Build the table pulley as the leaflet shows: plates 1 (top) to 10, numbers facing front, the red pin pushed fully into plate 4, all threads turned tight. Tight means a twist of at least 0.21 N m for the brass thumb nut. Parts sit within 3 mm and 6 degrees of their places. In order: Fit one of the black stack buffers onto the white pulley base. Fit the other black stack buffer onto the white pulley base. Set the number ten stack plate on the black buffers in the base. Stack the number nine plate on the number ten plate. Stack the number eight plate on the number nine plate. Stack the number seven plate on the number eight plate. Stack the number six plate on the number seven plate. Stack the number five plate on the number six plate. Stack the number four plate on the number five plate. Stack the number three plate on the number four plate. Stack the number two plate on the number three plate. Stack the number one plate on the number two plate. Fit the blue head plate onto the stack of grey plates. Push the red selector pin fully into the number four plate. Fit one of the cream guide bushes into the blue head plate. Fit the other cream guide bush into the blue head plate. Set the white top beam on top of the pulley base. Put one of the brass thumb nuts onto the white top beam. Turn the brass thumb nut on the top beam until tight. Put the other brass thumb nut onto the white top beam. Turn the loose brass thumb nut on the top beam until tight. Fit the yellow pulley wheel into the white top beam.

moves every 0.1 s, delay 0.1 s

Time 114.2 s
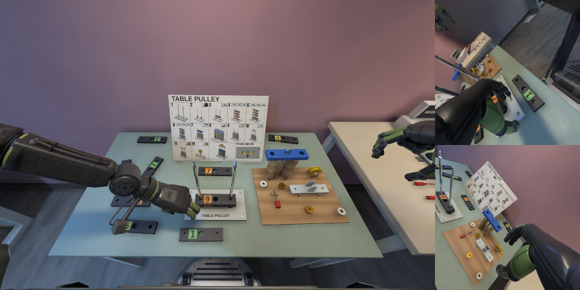C548 R601575304500600501458499591053t515513624i523580625m506581625r490541566l478539559e632556216 L471637299504600506401503514056t515488625i524418626m507418626r490460566l478461559e391539293 E500549

L488500502500510500500e482520484
L488500503500510500500e486520486
L487500504500510500500e489516488
L480501506500517500500e489519488
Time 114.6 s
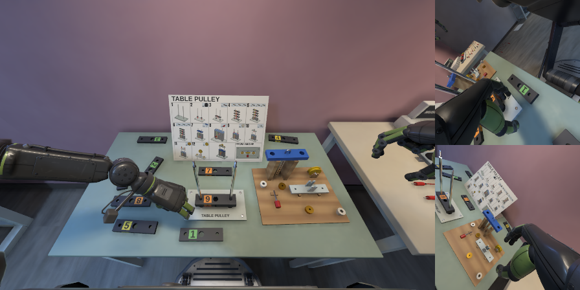C548 R601575304500600501458499591053t515513624i523580625m506581625r490541566l478539559e632556216 L466637301505600505405503531056t515488625i524418626m507418626r490460566l478461559e384549286 E500549

L471501510500525501500e493516490
L466501511499528500500e499510498
L465501511500529500500e503502504
L465502511500530501500
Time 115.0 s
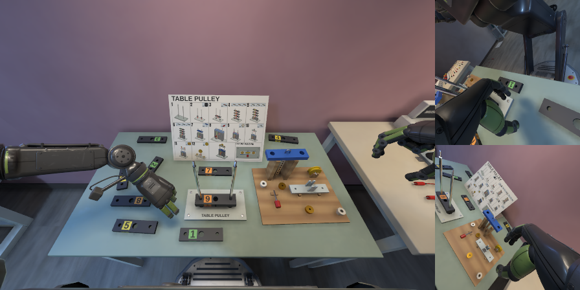C548 R601575304500600501458499591053t515513624i523580625m506581625r490541566l478539559e632556216 L452638305507600502424504564056t515488625i524418626m507418626r490460566l478461559e382553284 E500549

L465502512500530502500
L465502511500530501500
L465502511501530501500
L465502511501530502500e509496511
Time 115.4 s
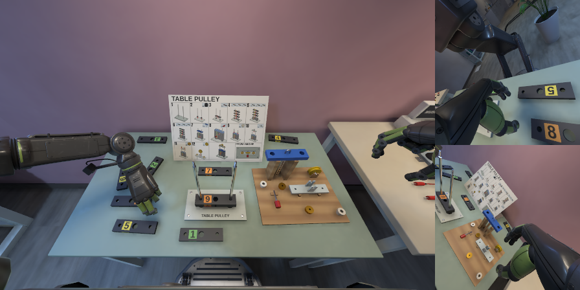C548 R601576304500600501458499591053t515513624i523580625m506581625r490541566l478539559e632556216 L437639310506600499459503591056t515488625i524418626m507418626r490460566l478461559e385554288 E500549

L465502511501530502500e510494512
Re500501500 L465502512501530501500e506500507
L466502512501529501500e503505503
L469505510501526502500e503505503
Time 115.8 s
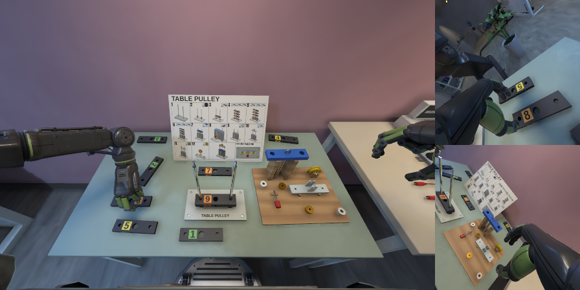C548 R601575303500600501458499591053t515513624i523580625m506581625r490541566l478539559e632556216 L424639314505600498496502600056t515488625i524418626m507418626r490460566l478461559e387553290 E500549

L474510508501522502500
L484516505501514501500
L494520502
L499514500500501501500
